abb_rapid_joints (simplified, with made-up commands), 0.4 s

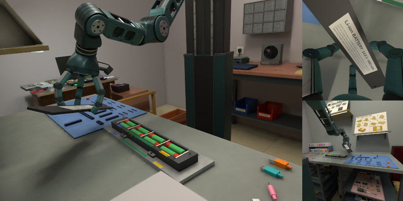R joints -2 41 63 -36 -106 -59, 637 -47 986, 35 -3 -94, 50 85 16, 76, tips 0 -43 152, 46 26 152, -37 22 152. Torso joints 782. Base. Camera 943 507 1161, -72 -63 -29, -64 77 -8
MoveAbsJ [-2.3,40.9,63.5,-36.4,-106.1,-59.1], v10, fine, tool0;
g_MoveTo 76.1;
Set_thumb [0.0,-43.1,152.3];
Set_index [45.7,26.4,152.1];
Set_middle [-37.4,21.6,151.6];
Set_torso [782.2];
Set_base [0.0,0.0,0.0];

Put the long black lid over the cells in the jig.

MoveAbsJ [-9.1,48.0,54.8,-16.9,-112.7,-23.6], v300, fine, tool0;
g_MoveTo 61.6;
Set_thumb [0.0,-35.7,151.1];
Set_index [31.2,18.1,150.2];
Set_middle [-30.2,17.0,150.0];
